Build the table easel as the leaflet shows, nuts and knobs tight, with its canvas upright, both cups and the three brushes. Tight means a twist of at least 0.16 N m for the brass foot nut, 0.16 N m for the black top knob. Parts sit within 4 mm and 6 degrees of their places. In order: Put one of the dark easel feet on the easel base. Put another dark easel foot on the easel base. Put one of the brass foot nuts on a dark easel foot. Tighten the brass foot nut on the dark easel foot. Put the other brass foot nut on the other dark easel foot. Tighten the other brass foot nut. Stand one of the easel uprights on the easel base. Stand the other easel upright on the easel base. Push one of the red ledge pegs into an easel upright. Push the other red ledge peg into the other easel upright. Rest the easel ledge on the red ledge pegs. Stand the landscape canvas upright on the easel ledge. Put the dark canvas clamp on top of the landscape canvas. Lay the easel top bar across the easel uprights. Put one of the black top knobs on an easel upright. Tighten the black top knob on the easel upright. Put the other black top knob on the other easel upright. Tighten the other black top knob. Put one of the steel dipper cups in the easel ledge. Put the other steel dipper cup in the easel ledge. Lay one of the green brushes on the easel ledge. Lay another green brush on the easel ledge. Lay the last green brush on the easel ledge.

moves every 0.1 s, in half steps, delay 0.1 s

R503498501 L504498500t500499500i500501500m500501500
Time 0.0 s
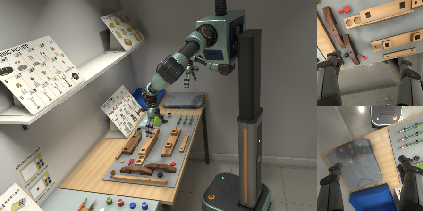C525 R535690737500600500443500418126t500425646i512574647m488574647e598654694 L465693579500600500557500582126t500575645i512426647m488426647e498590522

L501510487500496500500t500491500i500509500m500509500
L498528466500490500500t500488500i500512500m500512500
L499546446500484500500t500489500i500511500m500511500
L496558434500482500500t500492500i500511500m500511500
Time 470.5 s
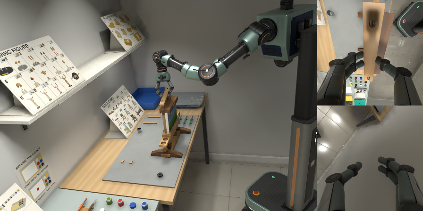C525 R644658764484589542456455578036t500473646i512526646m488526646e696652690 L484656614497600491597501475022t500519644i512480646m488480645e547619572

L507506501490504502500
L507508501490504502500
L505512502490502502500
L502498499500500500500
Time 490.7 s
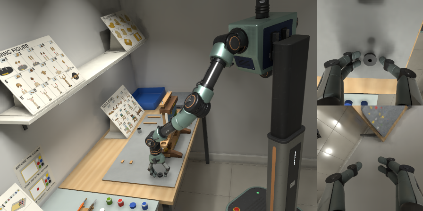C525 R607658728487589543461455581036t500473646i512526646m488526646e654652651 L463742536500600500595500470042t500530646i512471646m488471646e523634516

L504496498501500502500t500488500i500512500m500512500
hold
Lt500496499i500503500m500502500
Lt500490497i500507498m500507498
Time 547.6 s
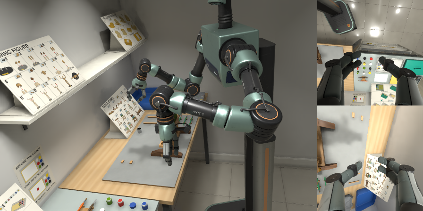C525 R436659618456589510411456505036t500473646i512526646m488526646e526652621 L487644441500600500474499403040t500529645i512471647m488472646e562608422

R537562571499492487500t500497500
R541566576499492487500
R541568576499490487500
R542566571498490486500
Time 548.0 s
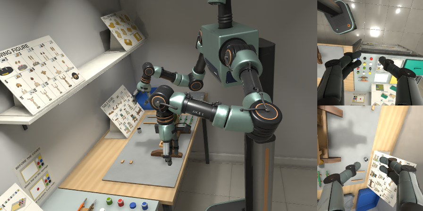C525 R444672632464593507407464501043t500469645i512530646m488530646e534652640 L487644441500600499474499404040t500529645i512471647m488472646e562608422

R542568573498492486500
R540566572499492487500
R541568574499490487500
R541568574498490486500
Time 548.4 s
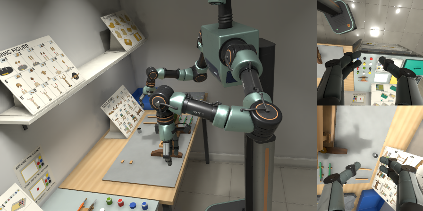C525 R453689649474596504404474493043t500469646i512530646m488530646e546643662 L487644441500600500474499403040t500529645i512471647m488472646e562608423

R543570575498492486500
R542566571499492487500
R542568571499490487500
R542568571499490487500
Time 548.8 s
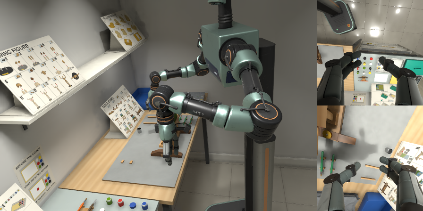C525 R461702663483599502402483488043t500469646i512530646m488530646e550639668 L487644441500600499474499404040t500529645i512471647m488472646e562608423

R541568574501492487500
R542568573500492485500
R540566572498490486500
R538566568499492487500
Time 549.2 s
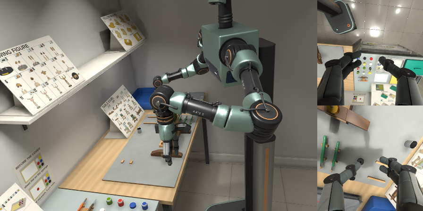C525 R469717678493600500402494482043t500469646i512530646m488530646e550637670 L487644441500600499474499404040t500529645i512471647m488472646e562608423

R531562552501494491500
R522552532501496493500
R511530515
hold
